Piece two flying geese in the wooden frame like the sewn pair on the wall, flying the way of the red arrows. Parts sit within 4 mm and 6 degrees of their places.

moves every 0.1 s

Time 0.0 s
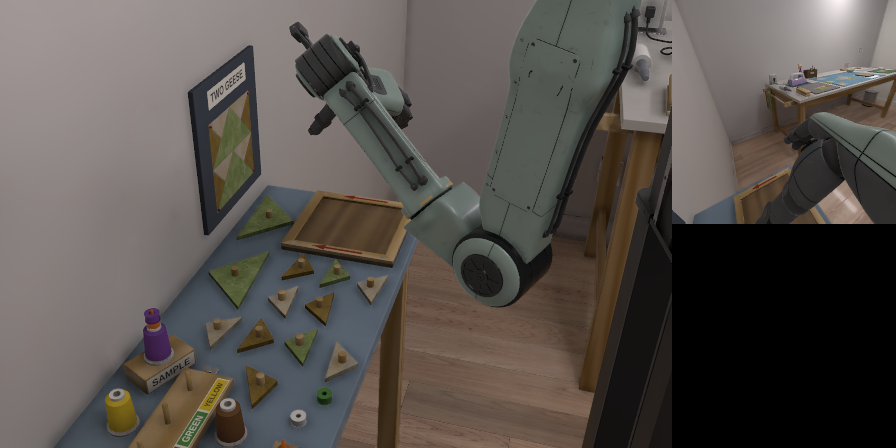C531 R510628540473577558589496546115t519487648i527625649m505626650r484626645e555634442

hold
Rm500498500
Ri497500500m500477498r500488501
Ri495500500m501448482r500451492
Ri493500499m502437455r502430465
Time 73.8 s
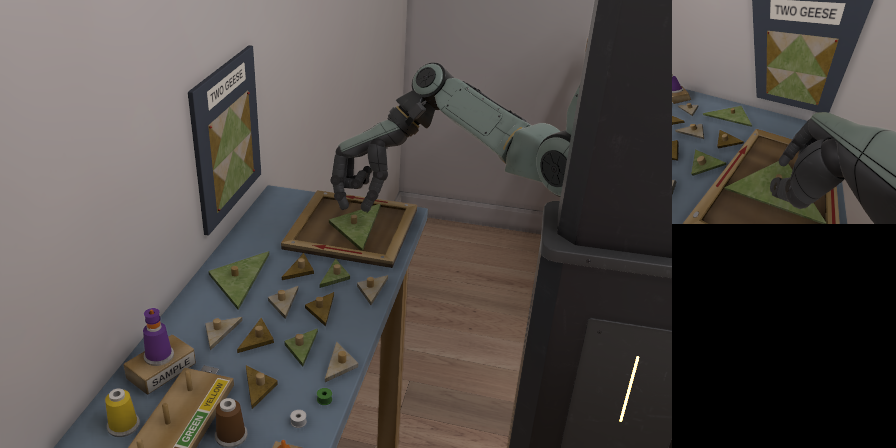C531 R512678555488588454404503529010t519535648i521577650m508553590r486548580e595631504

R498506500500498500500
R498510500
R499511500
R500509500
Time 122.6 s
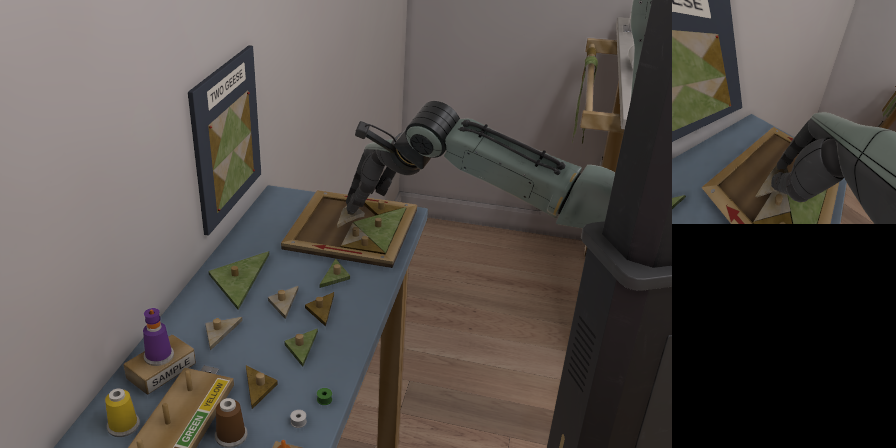C531 R512673550453588499502502600000t520541649i521569651m508552584r487549575e614634474

R516504542501503500500r500500502
R514509532m500500502
R510512520501502500500t501504499i501495499m500500501
R505510510t501505499m500500499r500500499
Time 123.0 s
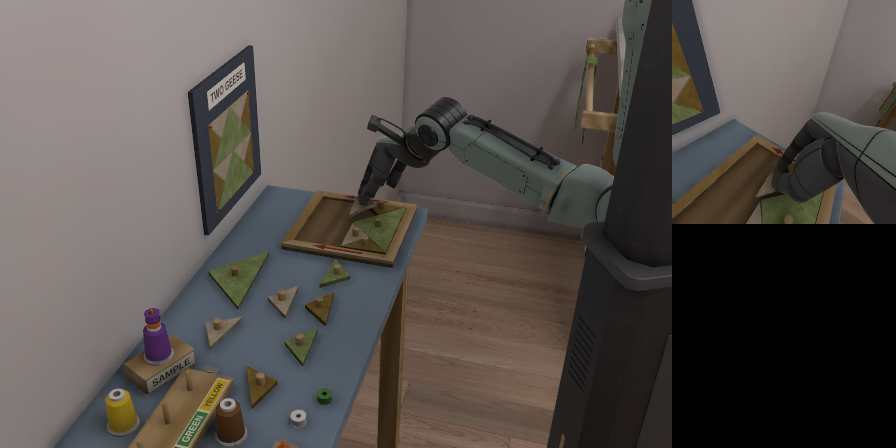C531 R517676562453588501505502600000t519541649i521569651m508552586r487549577e610635474

R502506503
Rt501504499m500500498r500500498
R500501500m500500499
Ri500496498
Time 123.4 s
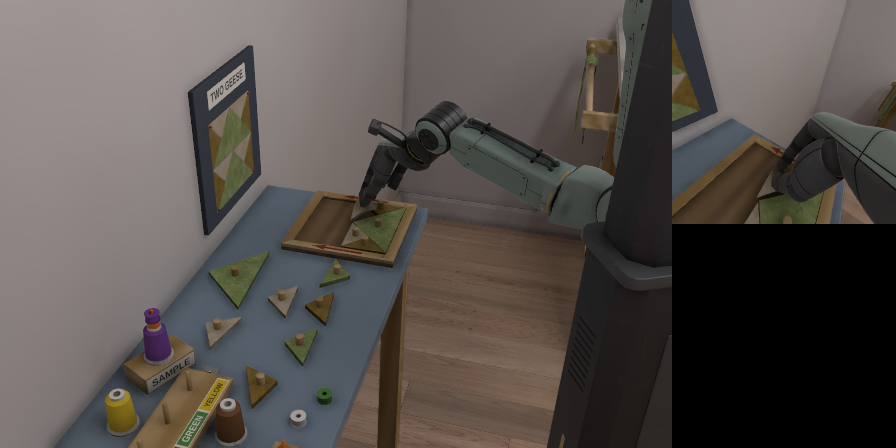C531 R517678563453588502505501600000t520541649i522568651m508552584r487549575e610634474

Rt500503500i500497499m500500501r500500501
R501502500m500500502r500500502
R501506500t501505499i501496499
R501509500t501504499m499500500
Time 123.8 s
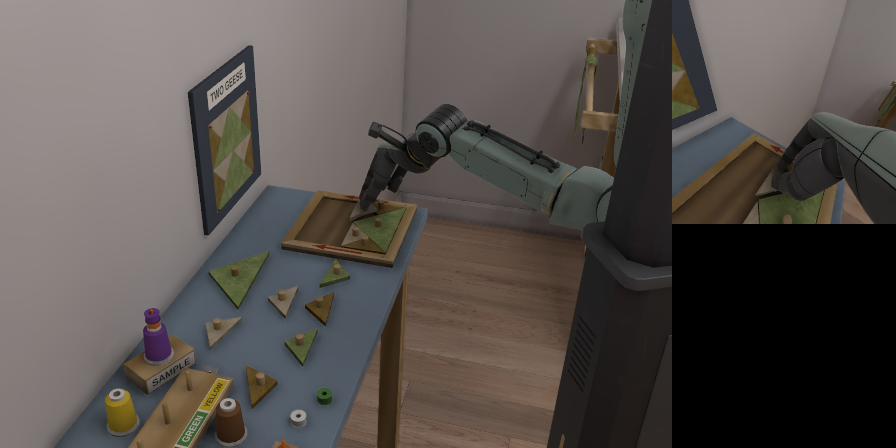C531 R517680563453588502505501600000t520542649i522569651m508552586r487549577e610634473

R501510500
R502508500t500503499i500496499
R503504500m501500501
R504502500t500503499i500497499
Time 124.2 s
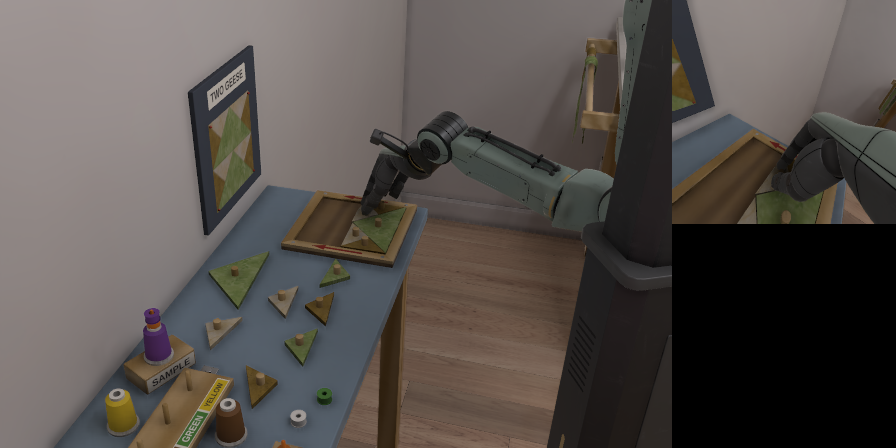C531 R518683563453588502505501600000t520541649i521569651m508552586r487549577e610634473

Rr500500501
Rm500500501
hold
Rt501504499i501496499
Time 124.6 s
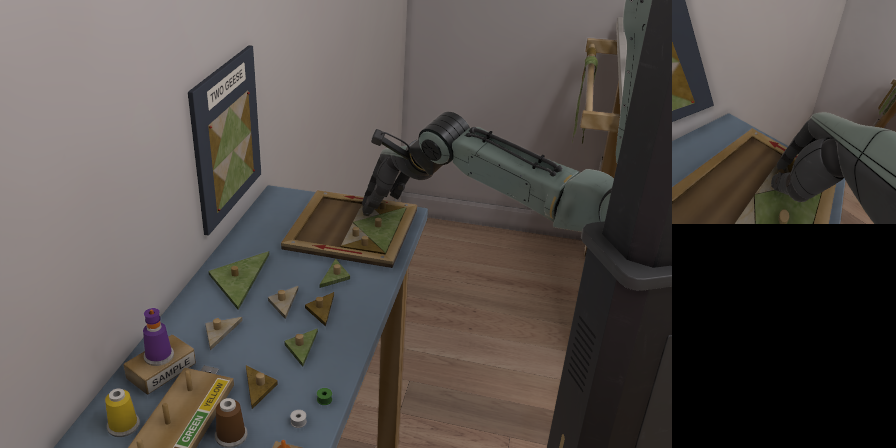C531 R519683563453588502505501600000t520541649i521569651m508552587r487549578e610634473

Rt500502499i500498499
Rt500501500i500499500
Rt500499500i500501500
Rt500499500
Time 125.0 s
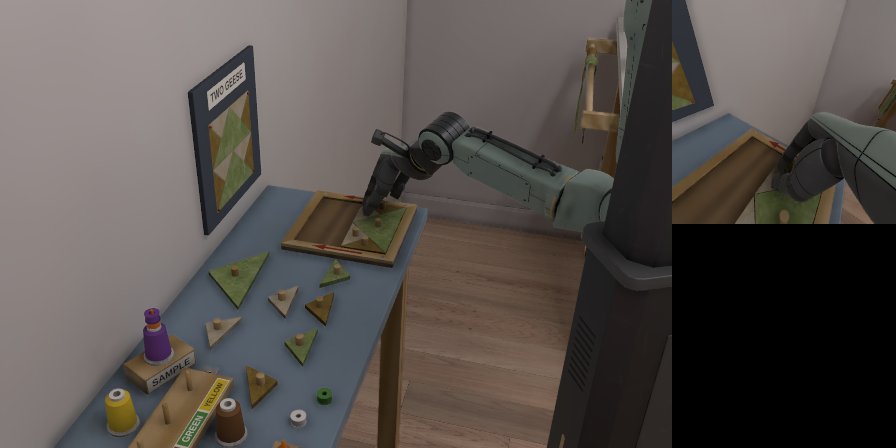C531 R519683563453588502505501600002t519540649i521570651m508552587r487549578e610634473

Rt500499500i500501500
Rt500498500i500502500
Rt500495500i499504500
Rt500494500i499507500m500500501r500500501
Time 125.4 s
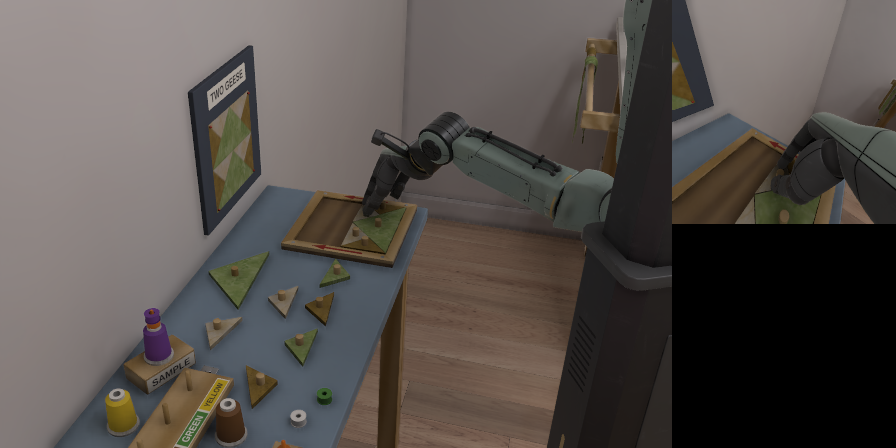C531 R519683563453588502505501600007t519537649i521573651m508552587r487549578e610634473

Rt500497499i499505499
Rm500500502r500500502
Rt500501500
hold
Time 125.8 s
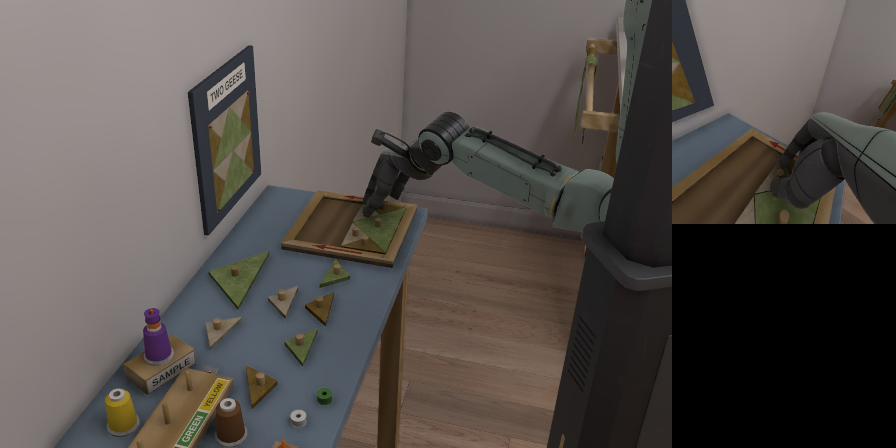C531 R519683563453588502505501600010t519535649i521576650m508552589r487549580e610634473

R500498500
R500492500
R498486498
R493482494
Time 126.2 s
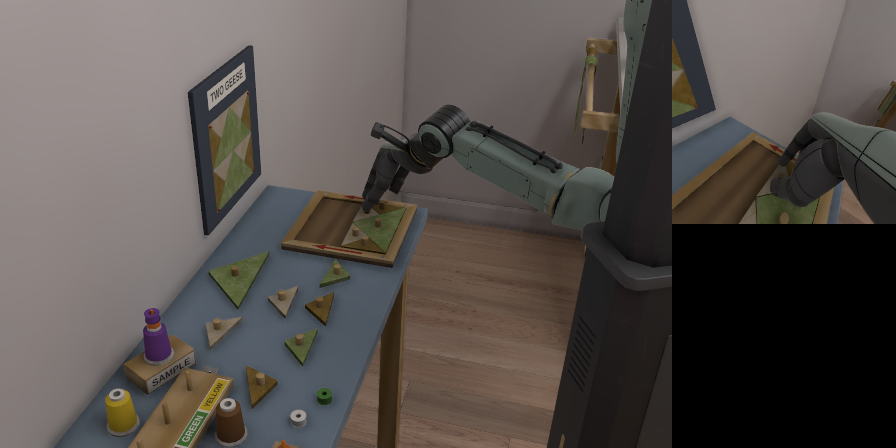C531 R518679563453588502506501600010t519536649i521577650m508552590r487549580e610634473

R484485487
R474493479
R466498472
R459500467
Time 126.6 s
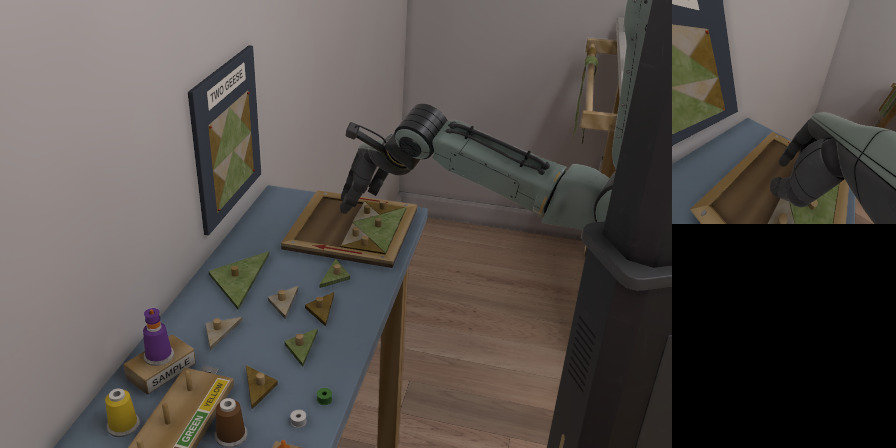C531 R506675552454589502506501600010t519536649i521577650m508552590r487549580e609635476

R455501464499500501500
R454500462
R454500462
R454500462
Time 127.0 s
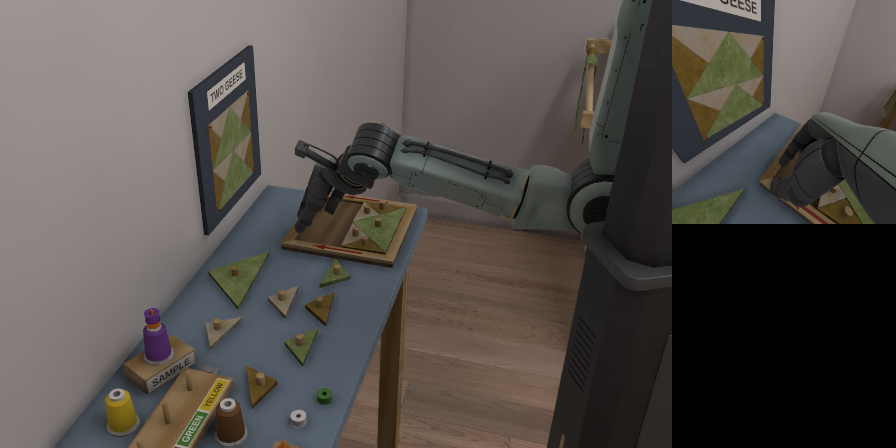C531 R485676535453588502506501600010t519536649i521577650m508552590r487549580e599635482

R455500462498499501500
R456500463
R459503466
R464508470
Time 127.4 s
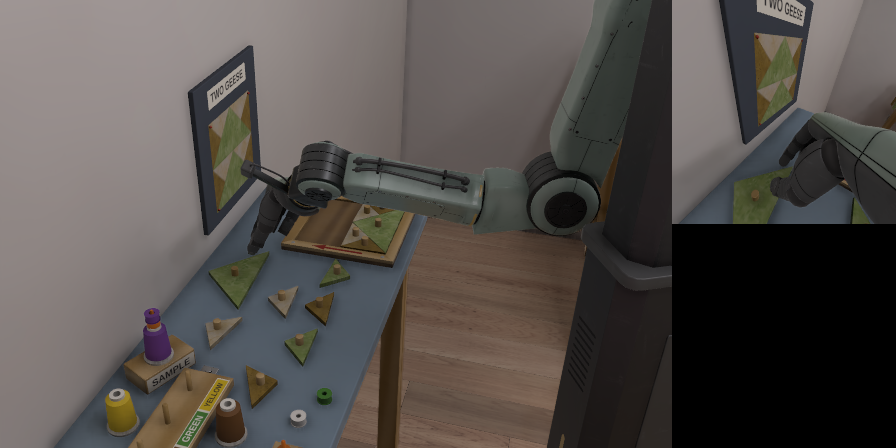C531 R466677519452588501506502600010t519536649i521577650m508552590r487549580e583633483

R474511478
R485509487
R493506494499499501500
hold
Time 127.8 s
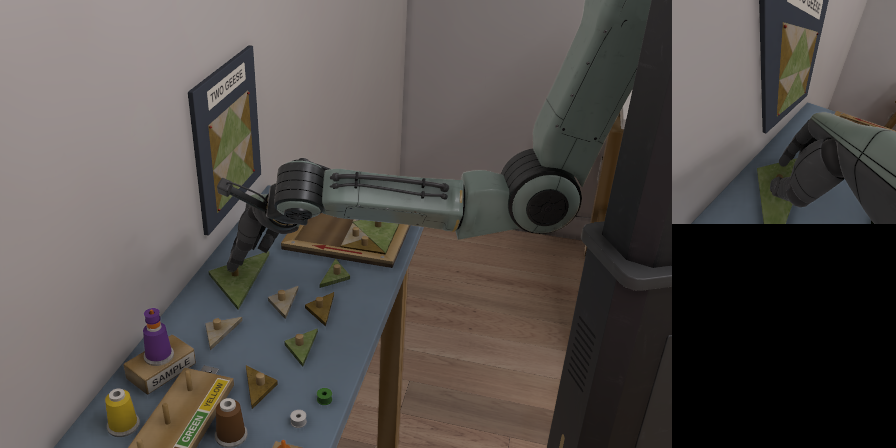C531 R459680514452588500505503600010t519536649i521577650m508552590r487549580e575632482

hold
hold
hold
R500507500
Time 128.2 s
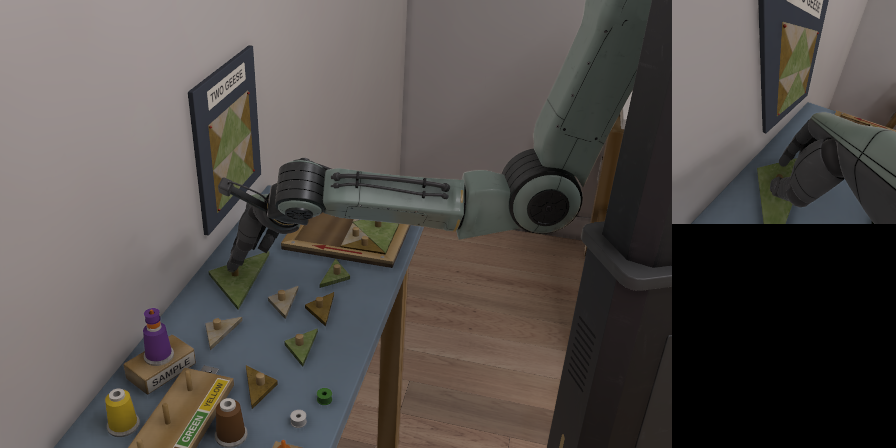C531 R459681514451587500505503600010t519536649i521577650m508552590r487549580e576632482

R499513501
R500511501
R500507500
hold
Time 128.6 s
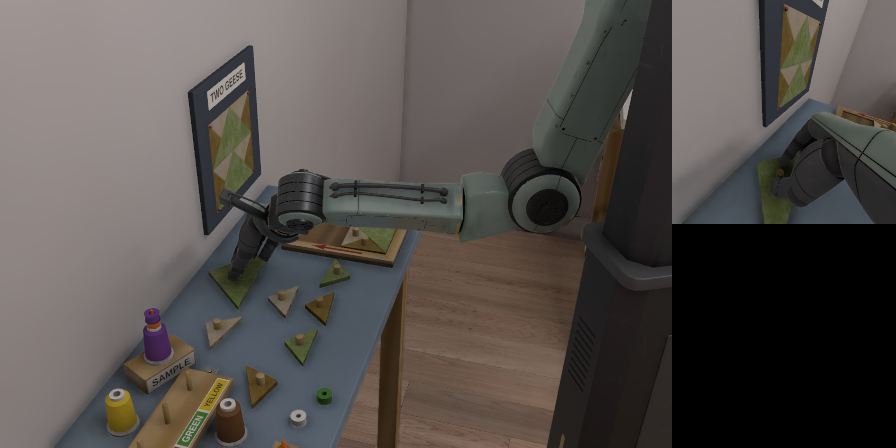C531 R459685514451587500505503600010t519536649i521577650m508552590r487549580e575632482

hold
hold
Rt500504500i500497500
Rt500506500i500496500
Ri500496500
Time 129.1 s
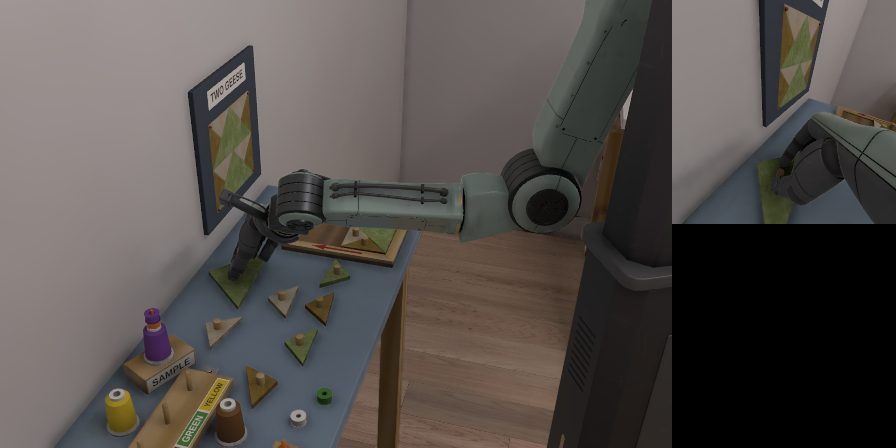C531 R459685514451587500505503600005t519539649i521574650m508552590r487549580e575632482

Rt500505500i500495500
Rt500504500i500495500
Rt500501500i500499500
Rt500504499i500497499m500500498r500500498
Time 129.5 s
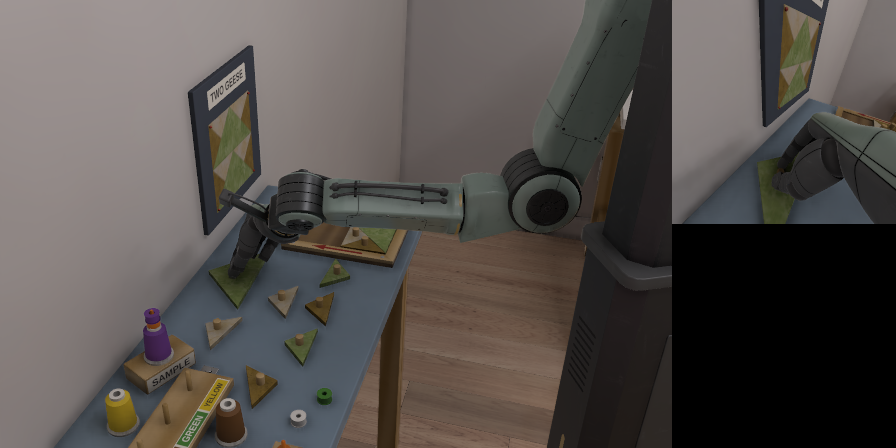C531 R459685514451587500505503600000t519542649i521571651m508552590r487549580e575632482

Rm500500496r500500496
R500499500t501505499i501495499
R500497500m500500496r500500497
R500494500r500501498
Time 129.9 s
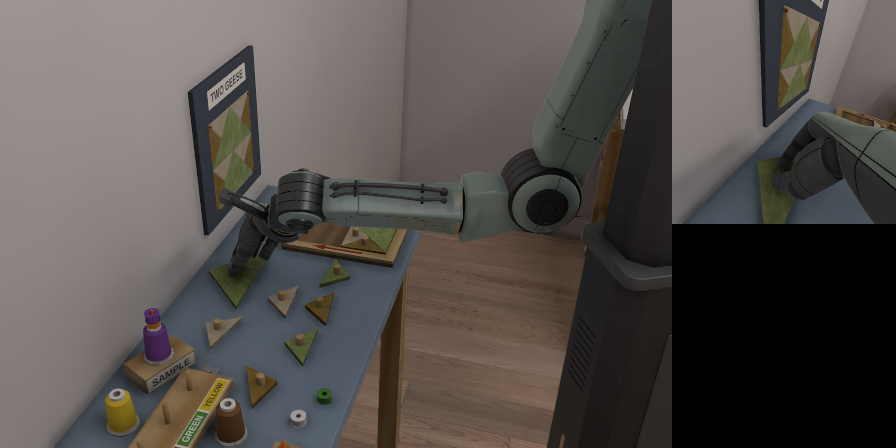C531 R459684514451587500505503600000t520543649i522570650m508553585r487549576e575632482

R500492500t500505499m500500498
R500494500
hold
hold
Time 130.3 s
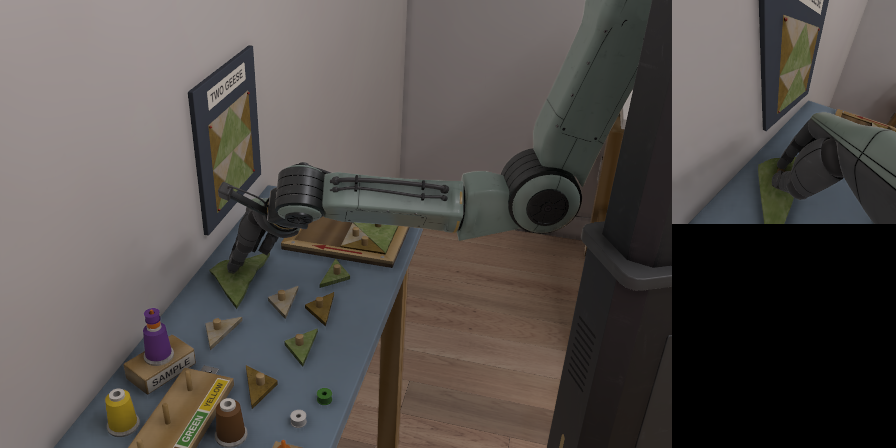C531 R459682514451587500505503600000t520543649i522570651m508553583r487550574e575632482

R501493501
R501485501
R503475502
R504466504
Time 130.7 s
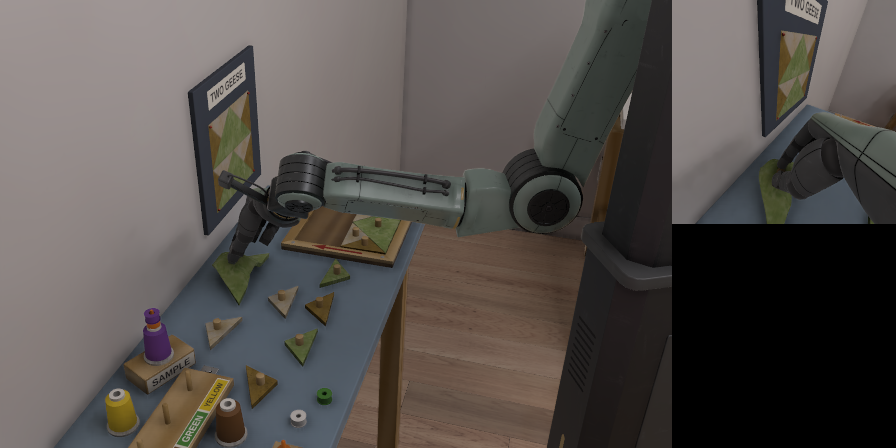C531 R460676514451587500505503600000t519543649i522570651m508553583r487550574e576632482

R506465506
R507468508
R509473510
R510478512
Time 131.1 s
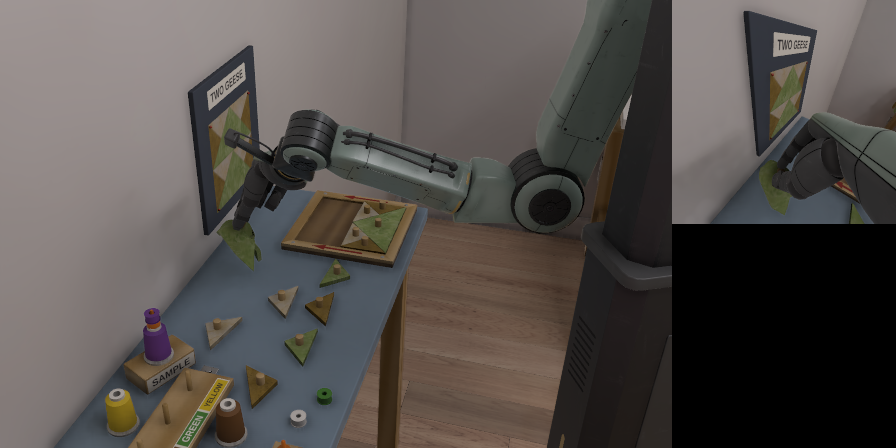C531 R463661518451587500505503600000t519543649i522570651m508553583r487550574e577632483

R512484513
R513489514500501500500
R515494516
R515497516
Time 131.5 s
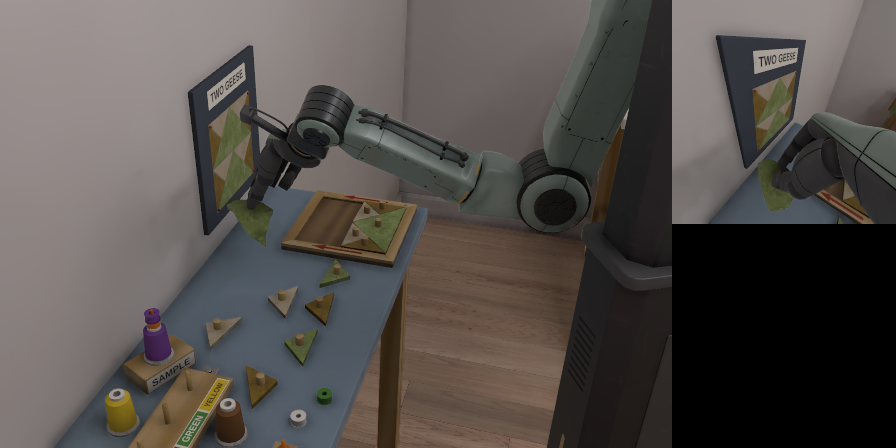C531 R469656524452587500506503600000t519543649i522570651m508553583r487550574e581633484

R515499516
R515500516
R515500516
R515499516501501500500
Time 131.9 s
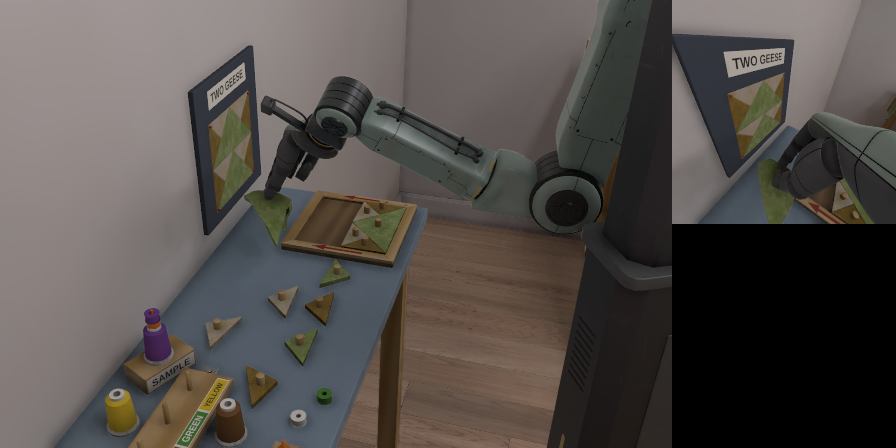C531 R475656531451587500506503600000t519543649i522570651m508553583r487550574e586634484

R515500515
R513500514
R513500514
R513500514
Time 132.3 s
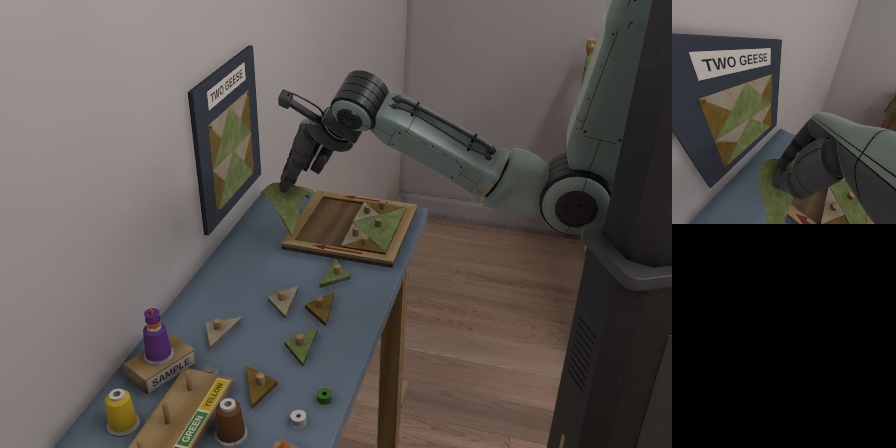C531 R482656538452587501506503600000t519543649i522570651m508553583r487550574e590634484

R513500514
R513500513
R513500512
R512500513500501500500
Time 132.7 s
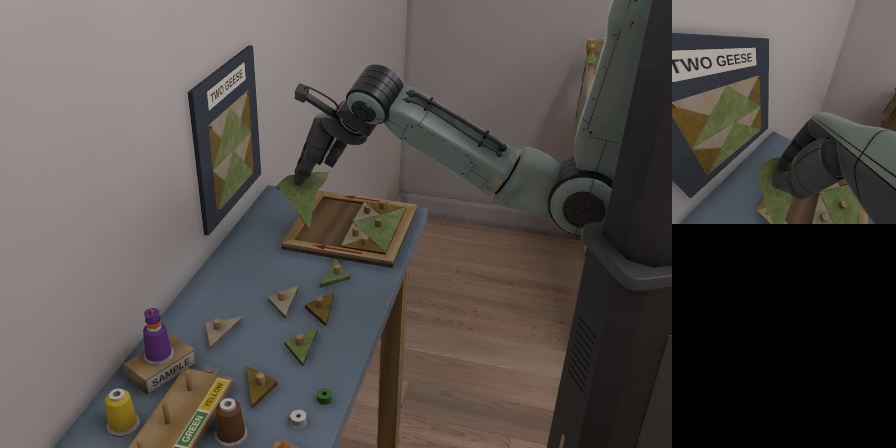C531 R488656544452587501506503600000t519543649i522570651m508553583r487550574e594635484

R511500512
R511500512
R511500512
R511500511
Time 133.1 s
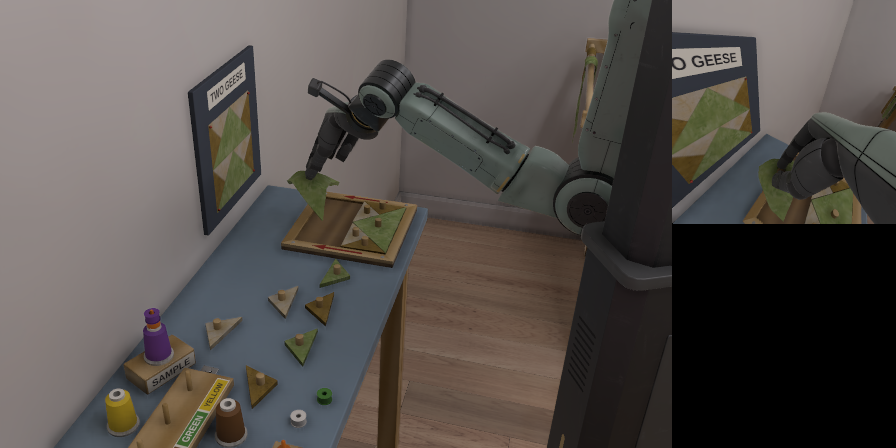C531 R492656549451587501507503600000t519543649i522570651m508553583r487550574e596635484

R510501511
R510504510
R509510509
R509517509
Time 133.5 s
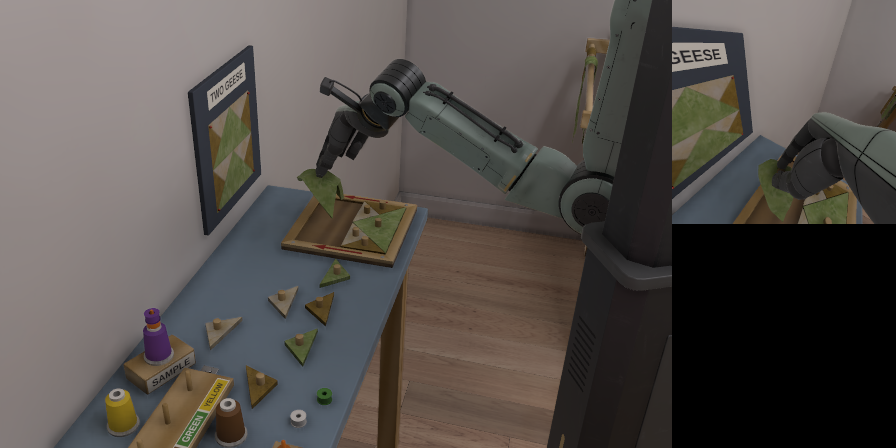C531 R497658554452587501507503600000t519543649i522570651m508553583r487550574e598635483

R507527507500501500500
R505534506
R504537504
R503537502
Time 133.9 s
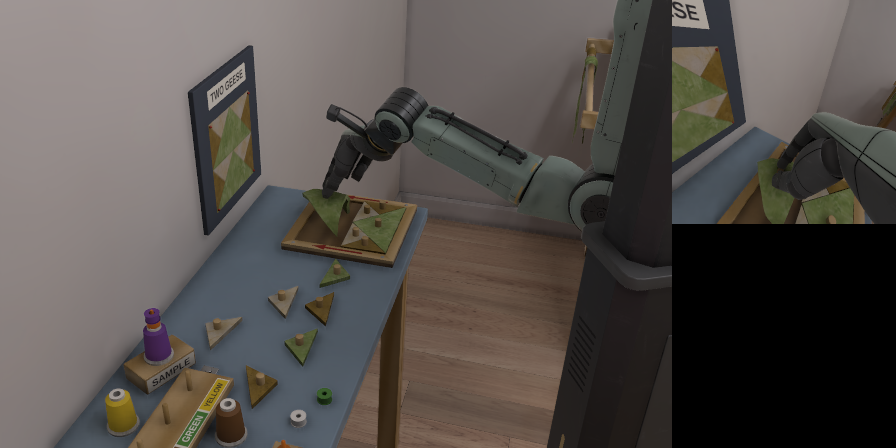C531 R500672557452588501507503600000t519543649i522570651m508553583r487550574e602635481

R502527501
R501515500
R500506500
R500502500
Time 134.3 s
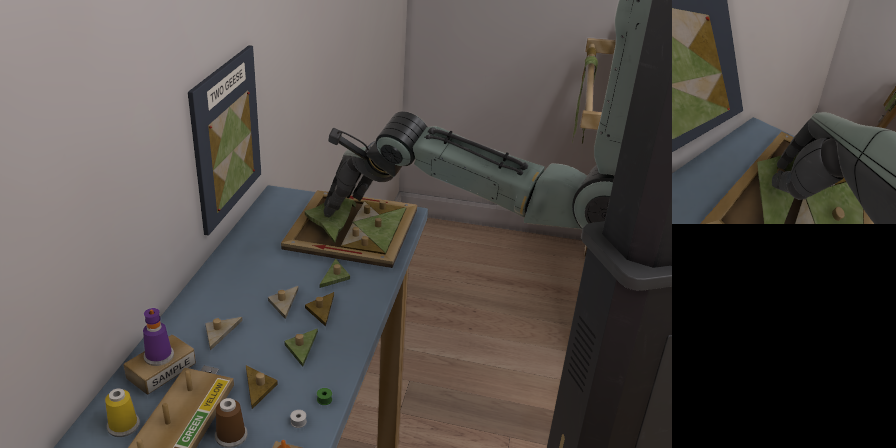C531 R500680557451587501508503600000t519543649i522570651m508553583r487550574e603635480

hold
hold
R504500499500499500500t501505499i500496499m500500499r500500499
R508501498500498500500
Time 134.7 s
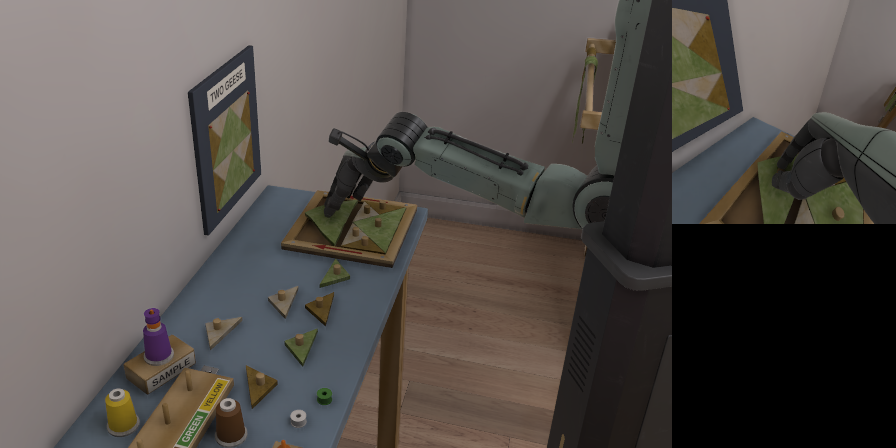C531 R501680557452587501507503600000t520543649i521570651m508553583r487550574e603635480

R506504499
R502506499
R501506499t501503499i500497499m500500501
R502504499r500500501
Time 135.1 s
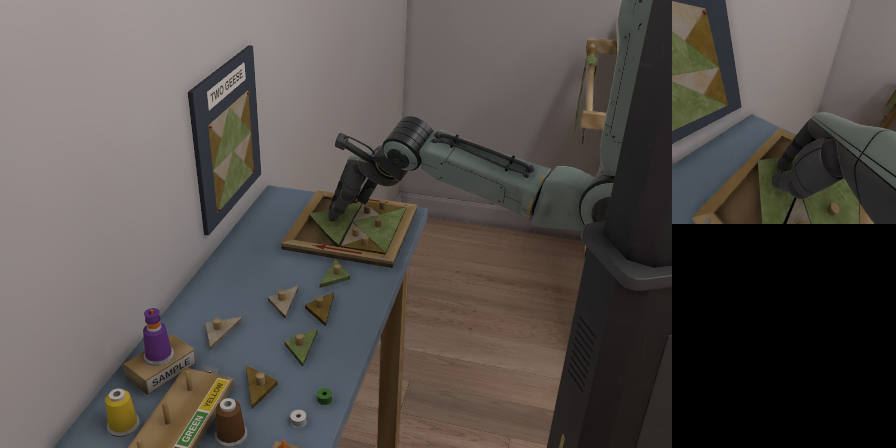C531 R503682556452587500506503600000t520543649i521570651m508553583r487550573e605635479

Rt500502499i500498499m500500502r500499502
Rt500504499i500497499
Ri501496499
Rm500500499r500500499
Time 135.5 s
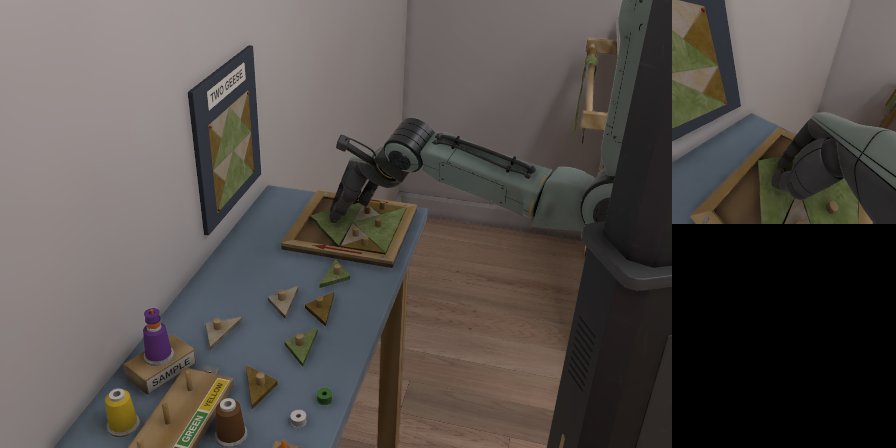C531 R503683556452587500506503600000t520543649i521571650m508553585r487549575e605635479

Rt500503499i500497499
Rt500501500i500499500m500500499r500501500
R500501500t500499500i500501500m500500501r500500501
Ri500501500
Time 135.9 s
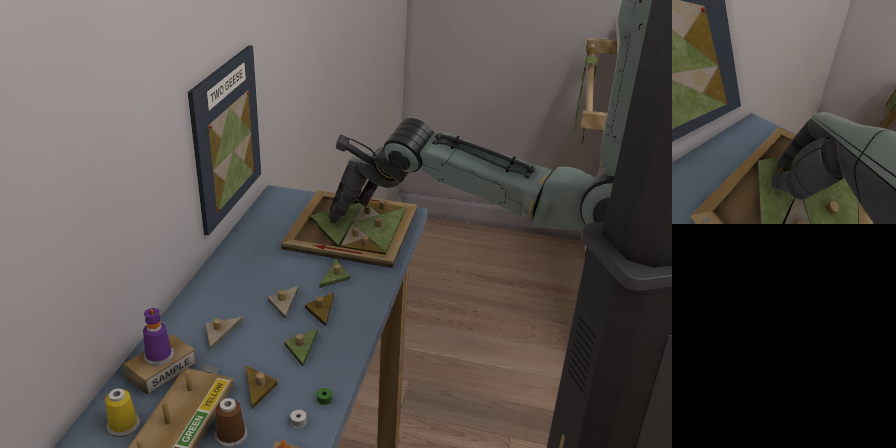C531 R503683556452587500506503600000t520543649i521571651m508553584r487549575e605635479

Rt500499500i500501500
Rt500499500i500501500
Rt500497500i499503500
Rt500493500i499506500m500500501r500500501
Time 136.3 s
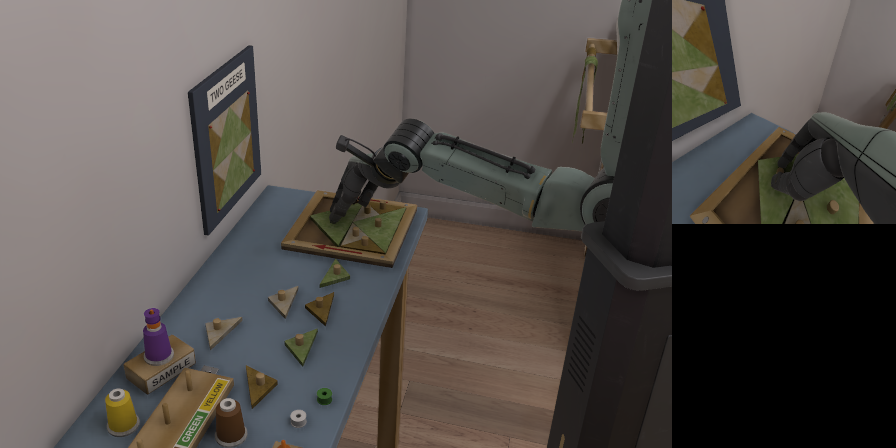C531 R503683556452587500506503600003t520541649i521573651m508553585r487549575e605635479

Ri499505500m500500502r500500503
Rt500497499i500502499m500500503
Rr500500503
Rm499500502
R500499500
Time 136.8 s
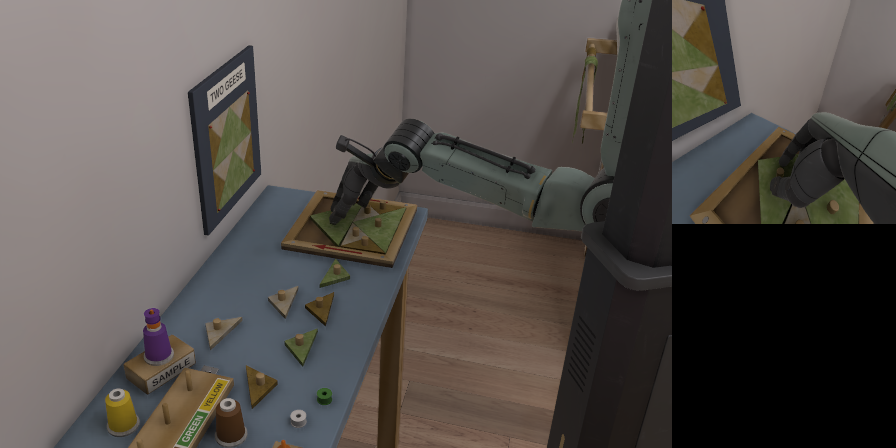C531 R503683556452587500506503600009t520536649i521576650m508553588r487549579e605635479

R500494500m500500501
R500488499
R499484494
R497482487
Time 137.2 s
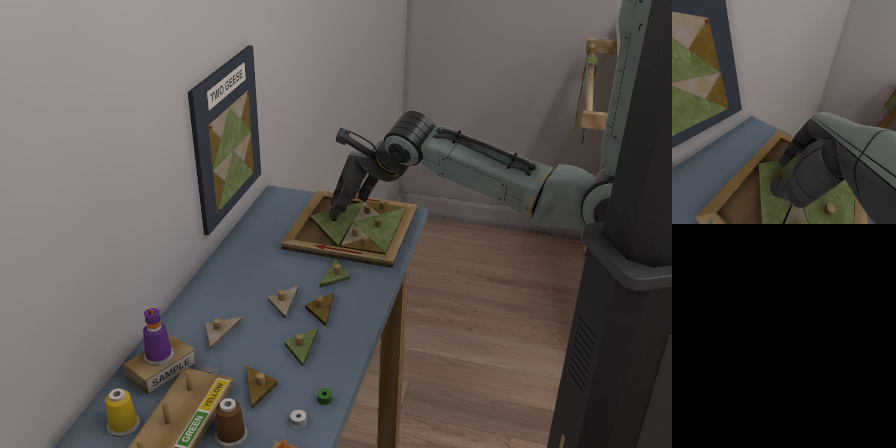C531 R503678555451587501506503600010t520536648i521577650m508553589r487549580e605635479

R494489475
R491497464500500499500
R489500455
R487500449500501500500
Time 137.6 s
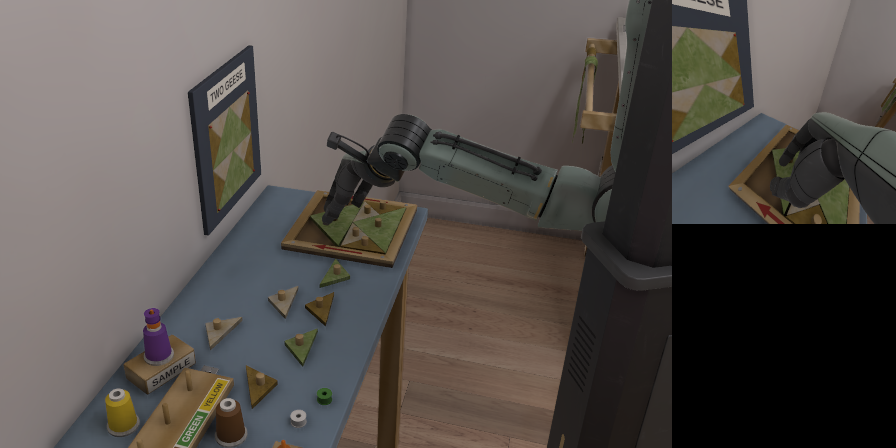C531 R500675543452588501506502600010t520536648i521577650m508553589r487549580e608635479

R487500447499501500500
R487501448
R486501448499500499500
R486500447
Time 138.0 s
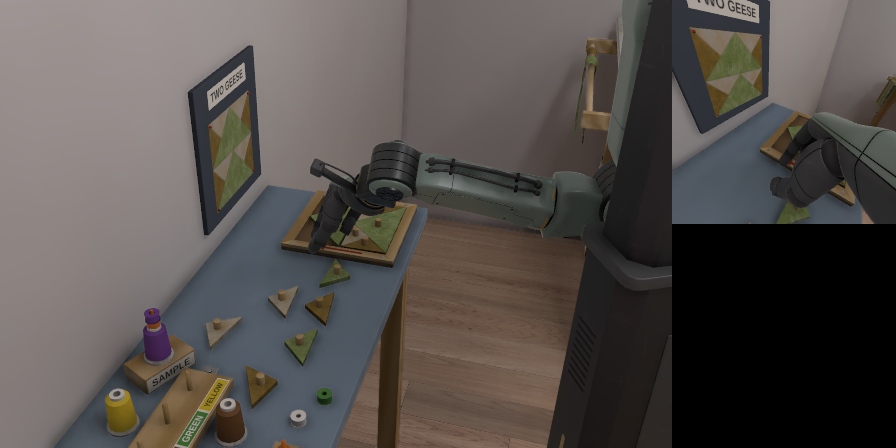C531 R493675517453588503508502600010t520536648i521577650m508553589r487549580e607635481

R486501445499500500500
R486501443499500500500
R486500443499500499500
R485500443499501499500
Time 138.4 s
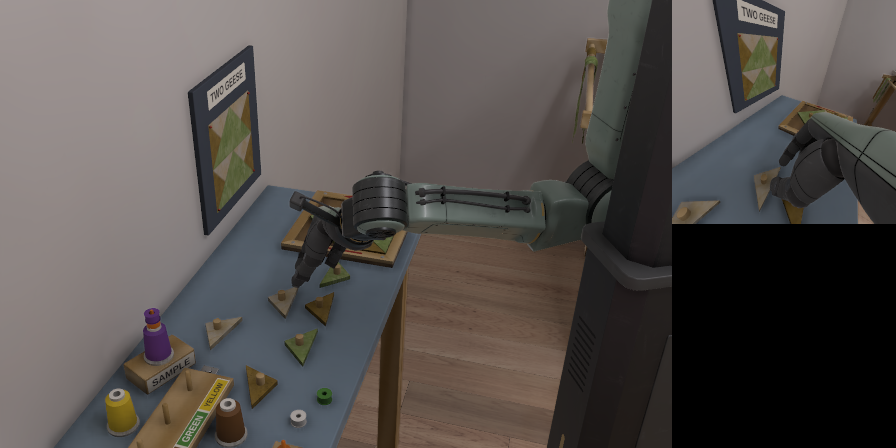C531 R488675492453588503510501600010t520536648i521577650m508553589r487549580e598635481

R485501443
R485500443
R486501443498500499500
R487502444
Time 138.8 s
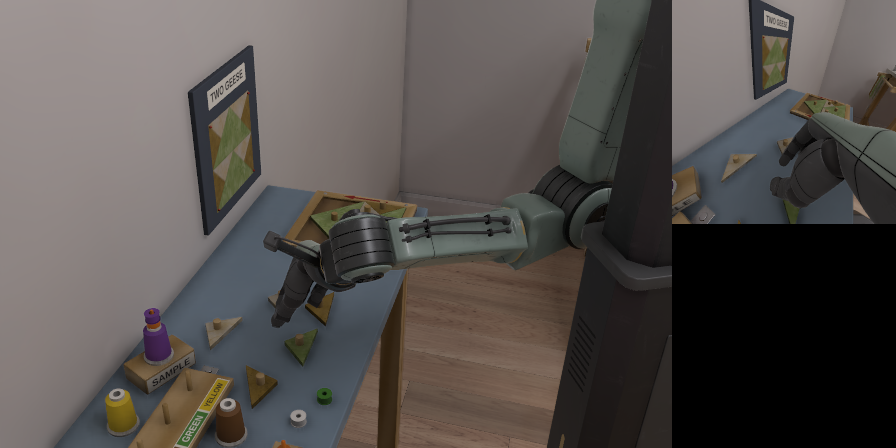C531 R481676467453588504511502599010t520536648i521577650m508553589r487549580e585633473

R488505450499500499500
R489509458
R492511470499500499500
R495509483
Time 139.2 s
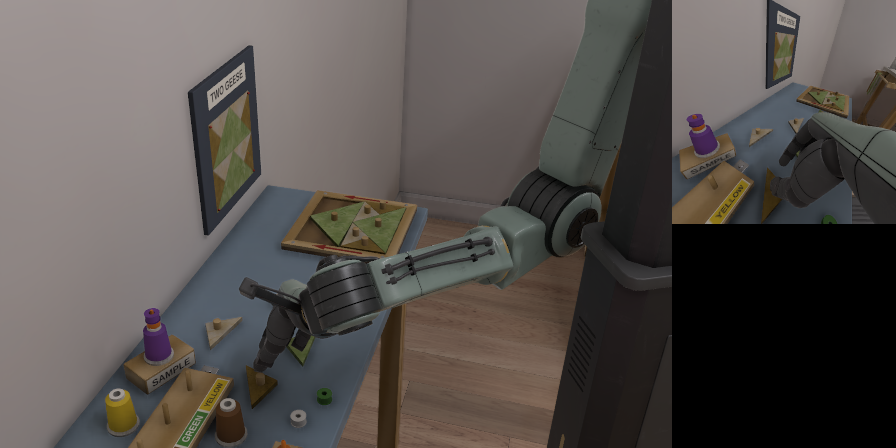C531 R477679448454588504512502599010t520536648i521577650m508553589r487549580e575630463

R498505493
hold
R500500500
R500500500
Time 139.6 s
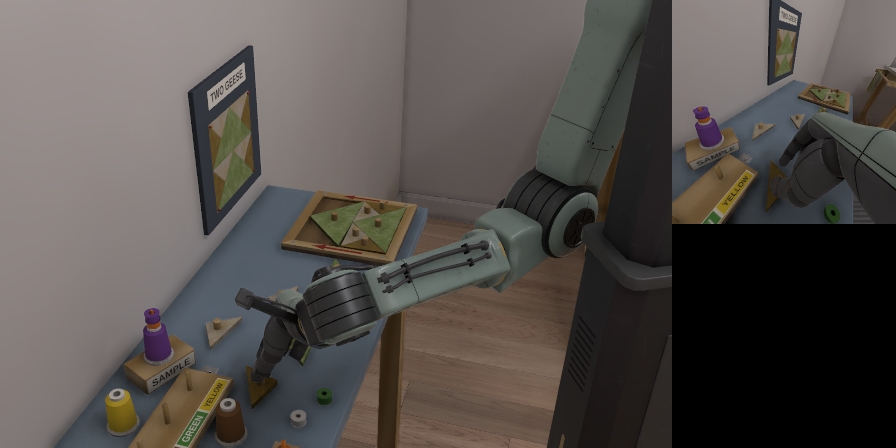C531 R476680446454589503512502599010t520536648i521577650m508553589r487549580e574630462

hold
R500504500
R499511500
R499513500
R500509500
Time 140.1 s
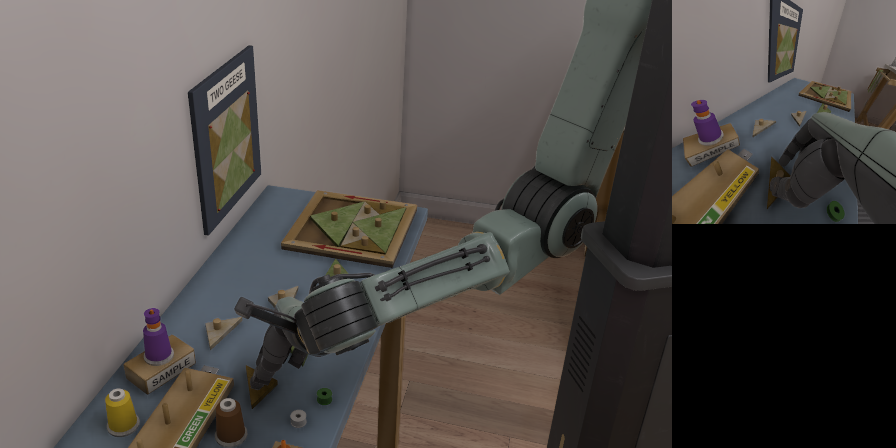C531 R476684446454589503512502599010t520536648i521577650m508553589r487549580e573629462

R500504500
hold
hold
Rt500501500
Rt500504500i500497500
